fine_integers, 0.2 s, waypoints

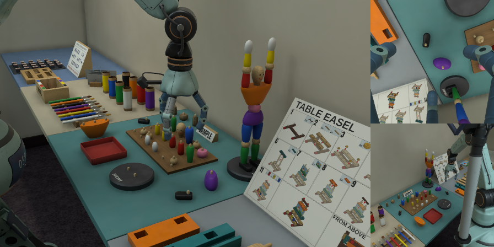R 486 -107 210, -2 0 -100, 55 84 -1, 99, tips 0 -62 146, 48 28 147, -48 28 147. Base. Camera 318 -963 593, 20 90 -40, 98 -20 2
48557,-10722,21007,-8946,-29940,68,9943,0,-6234,14643,4786,2790,14655,-4787,2789,14655,0,0,0

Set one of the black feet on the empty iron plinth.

49416,-11021,14765,-14302,-27904,93,8681,0,-5434,14643,4386,2490,14655,-4387,2489,14655,-5,-18,0
